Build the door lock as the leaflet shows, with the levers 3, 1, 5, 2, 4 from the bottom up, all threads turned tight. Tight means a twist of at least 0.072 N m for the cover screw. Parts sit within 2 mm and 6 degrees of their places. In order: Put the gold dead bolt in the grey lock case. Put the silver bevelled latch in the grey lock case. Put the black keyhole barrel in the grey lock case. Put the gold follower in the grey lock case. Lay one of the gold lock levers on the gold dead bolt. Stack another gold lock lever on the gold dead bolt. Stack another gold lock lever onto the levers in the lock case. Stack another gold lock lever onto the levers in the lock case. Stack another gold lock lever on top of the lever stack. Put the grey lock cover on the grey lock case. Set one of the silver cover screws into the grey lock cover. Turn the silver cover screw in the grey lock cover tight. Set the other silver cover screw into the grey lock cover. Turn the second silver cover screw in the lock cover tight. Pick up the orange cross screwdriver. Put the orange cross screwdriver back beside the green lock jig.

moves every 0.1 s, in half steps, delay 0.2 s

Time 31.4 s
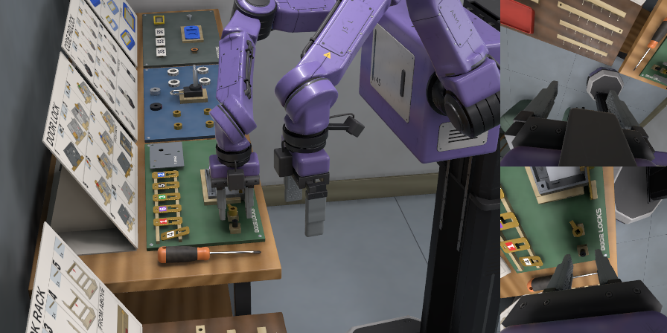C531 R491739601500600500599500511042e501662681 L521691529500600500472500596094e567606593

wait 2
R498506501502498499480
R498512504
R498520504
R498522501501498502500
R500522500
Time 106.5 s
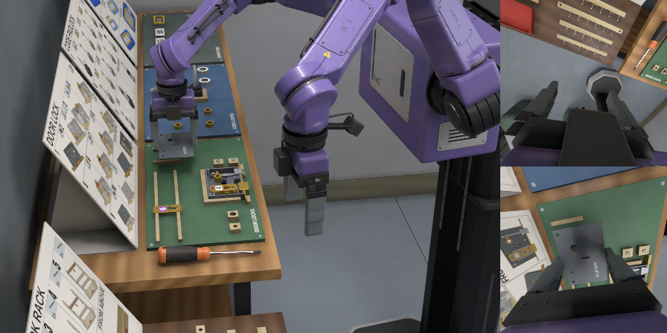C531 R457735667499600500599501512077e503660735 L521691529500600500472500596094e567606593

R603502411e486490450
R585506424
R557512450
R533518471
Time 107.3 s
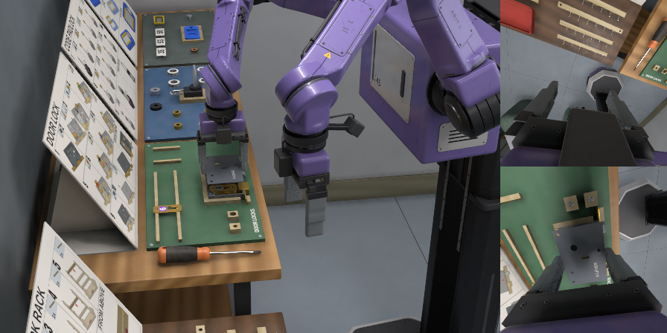C531 R484738643500600500599500512077e499656721 L521691529500600500472500596094e568607593

R500502500
hold
hold
hold
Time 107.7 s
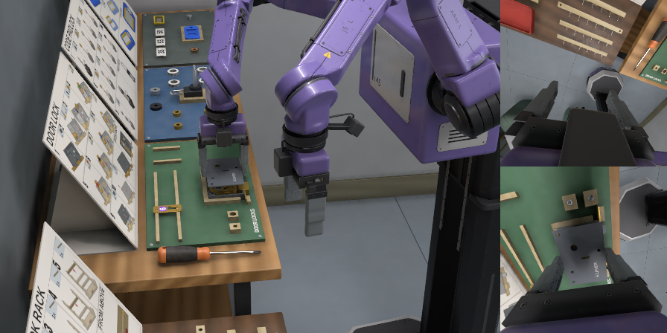C531 R484739643500600500599500512077e499657721 L521691529500600500472500596094e568607593

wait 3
R500500500
R500504500
R500508500
R500510500
R500510500
R501510502
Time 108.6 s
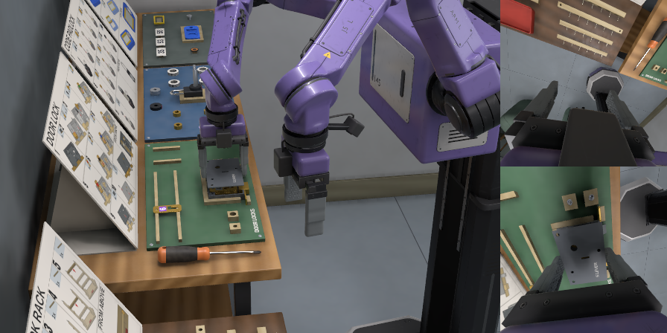C531 R484740643500600500599500512077e499657721 L521691529500600500472500596094e568607593

R501512502
R501512502
R500512500
R500512500
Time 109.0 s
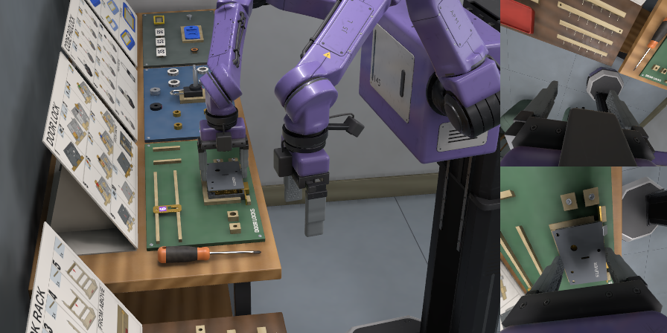C531 R484742643500600500599500512077e498658721 L521691529500600500472500596094e568607593

R502510499
hold
hold
R500500500
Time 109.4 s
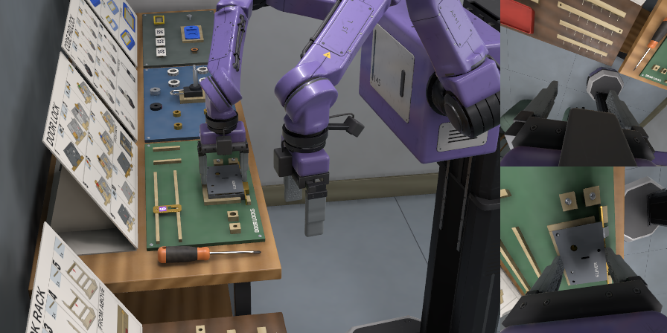C531 R484744643500600500599500512077e498659720 L521691529500600500472500596094e568607593

hold
hold
R500500500500500500510
R500500500500500500509
hold
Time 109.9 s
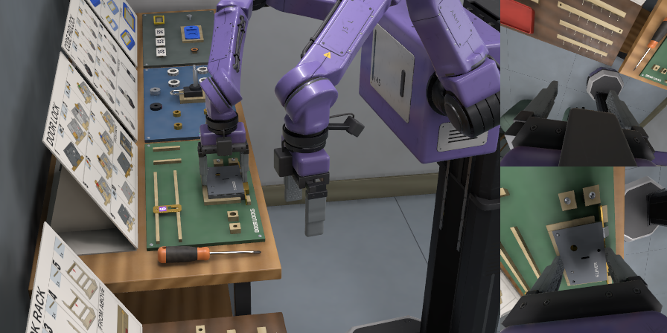C531 R484744643500600500599500512078e498659720 L521691529500600500472500596094e568607593

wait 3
R500482500e501500504
R502464506
R506450533
R511454568
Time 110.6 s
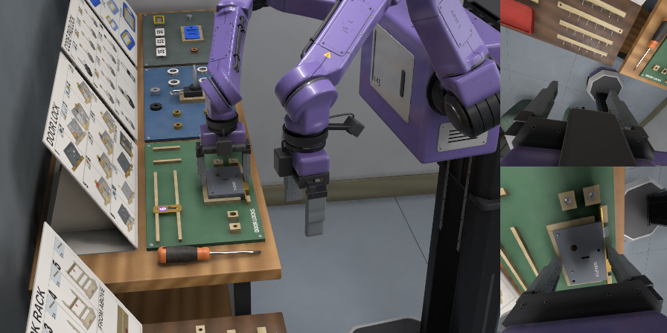C531 R484744643500600500599500512086e498659720 L521691529500600500472500596094e568607593

R516468594
R519486605502500499460e540500601
R519500597502500499460
R515508580502500499472
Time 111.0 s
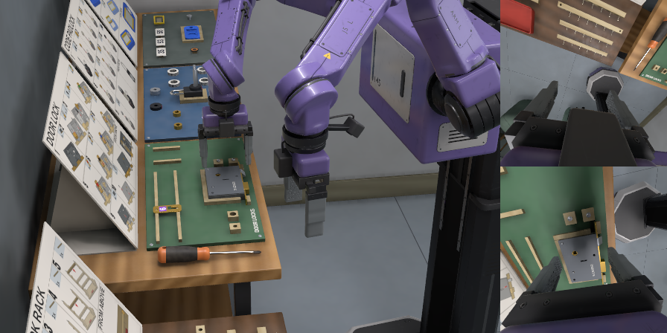C531 R485736652500600500599500512086e502655730 L521691529500600500472500596094e567607593

R508514552
R504518527
R503518510
R501514504
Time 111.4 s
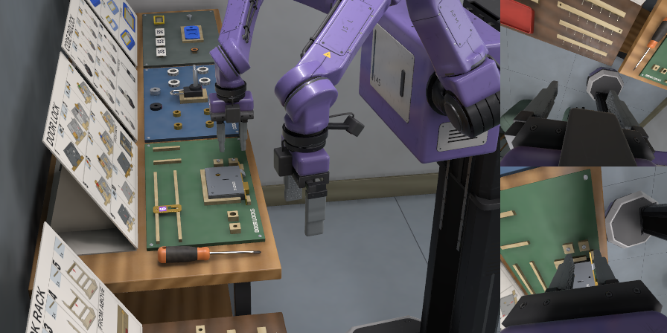C531 R488737666500600499599500512038e508657744 L521691529500600500472500596094e568607593

R500508500
R500506500
hold
hold
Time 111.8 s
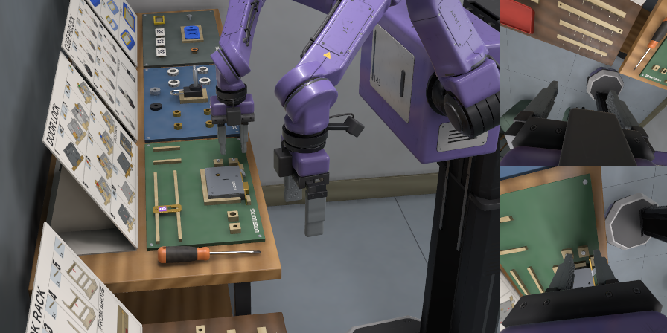C531 R488739667500600500599500513038e508658745 L521691529500600500472500596094e568607593

hold
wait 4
R500506500500500500480
R500514500
R500520500
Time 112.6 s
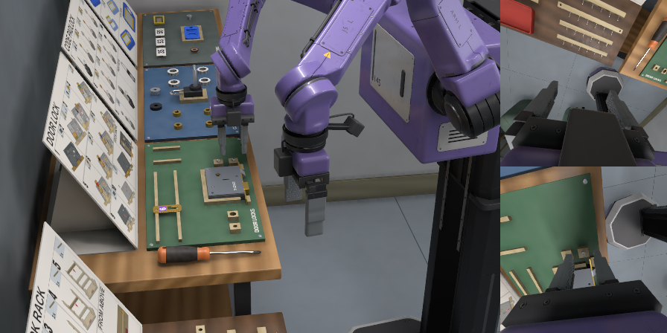C531 R488740667500600500599500512038e508658745 L521691529500600500472500596094e568607593

R500524500
R500522500
R500518500
R500512500
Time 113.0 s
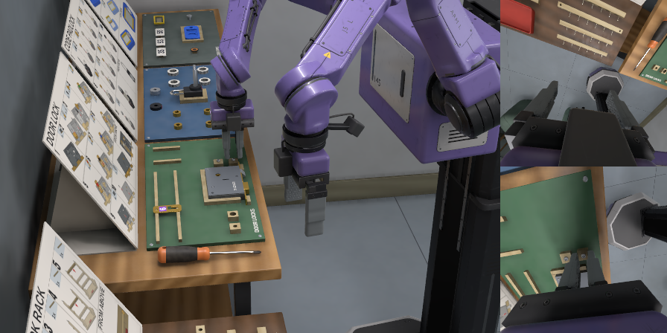C531 R488743667500600500599500512018e508659744 L521691529500600500472500596094e568607593

hold
R500504500
hold
R500500500500500500482
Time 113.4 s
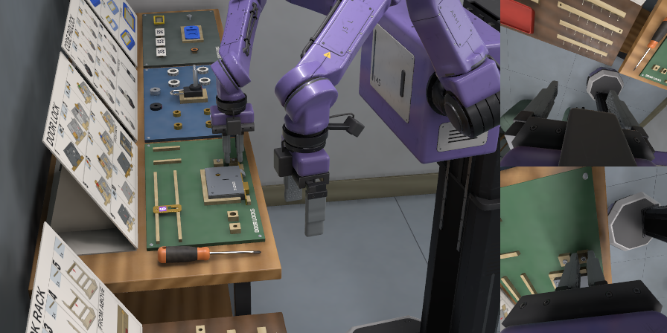C531 R488745667500600500599500512018e507660743 L521691529500600500472500596094e568607593

hold
hold
hold
hold
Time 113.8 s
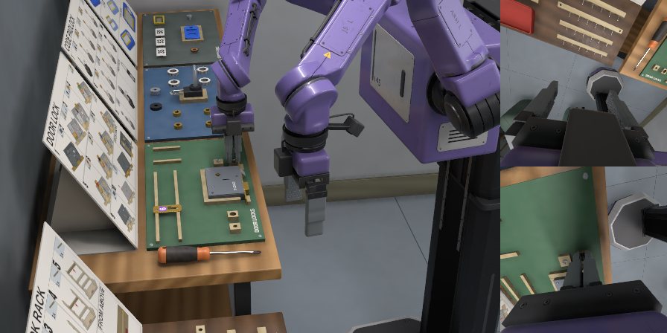C531 R488745667500600500599500512008e507660743 L521691529500600500472500596094e568607593

hold
R500480500e504496505
R500460497500494500500e506490508
R503440485500472500500e503484500
R505438471500446500500e496480488
R507450454500424500500e485488471
R505468445500416500500
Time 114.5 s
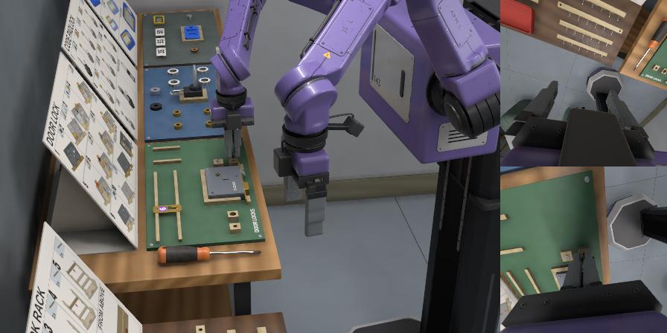C531 R488740667500600500599500517008e508659744 L521691529500600500472500596094e568607593

R507488441500412500500
R505496439500412500500
R507502438500416500500e474516444
R507506438498422501500
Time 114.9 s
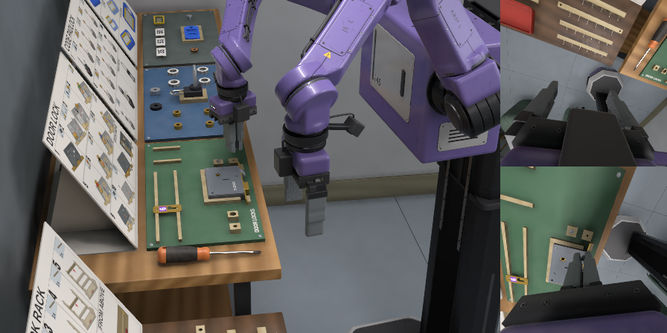C531 R489733658500600500580500560008e505657738 L521691529500600500472500596094e567606593

R507514454498444501500
R503520472498464501500
R501518489
R500514497
